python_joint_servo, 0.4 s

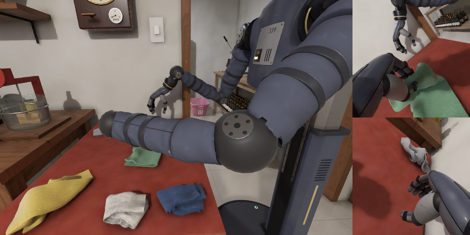R joints 9 26 -7 118 17 -87 22, 502 -277 893, 0 0 -100, 100 -9 0, 44, tips 15 17 125, 21 76 126, 4 76 126, -13 77 122, -28 78 109. L joints 50 22 -60 67 116 -63 -82, 530 -19 882, -7 -47 -88, 13 87 -48, 3, tips 17 -42 121, 21 -62 125, 4 -60 125, -13 -55 122, -27 -57 110. Torso joints 734. Base. Camera 417 548 1161, -1 -94 -35, -100 2 -3
right.servo_j([0.159, 0.460, -0.119, 2.067, 0.289, -1.521, 0.383])
right.gripper.move(0.044)
right.move_thumb(0.015, 0.017, 0.125)
right.move_index(0.021, 0.076, 0.126)
right.move_middle(0.004, 0.076, 0.126)
right.move_ring(-0.013, 0.077, 0.122)
right.move_little(-0.028, 0.078, 0.109)
left.servo_j([0.868, 0.382, -1.044, 1.168, 2.025, -1.099, -1.430])
left.gripper.move(0.003)
left.move_thumb(0.017, -0.042, 0.121)
left.move_index(0.021, -0.062, 0.125)
left.move_middle(0.004, -0.060, 0.125)
left.move_ring(-0.013, -0.055, 0.122)
left.move_little(-0.027, -0.057, 0.110)
torso.move(0.734)
base.move(0.000, 0.000, 0.000)

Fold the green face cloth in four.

left.servo_j([0.801, 0.376, -0.954, 1.034, 2.126, -1.200, -1.619])
left.gripper.move(0.000)
left.move_thumb(0.017, -0.053, 0.117)
left.move_index(0.020, -0.049, 0.121)
left.move_middle(0.004, -0.055, 0.123)
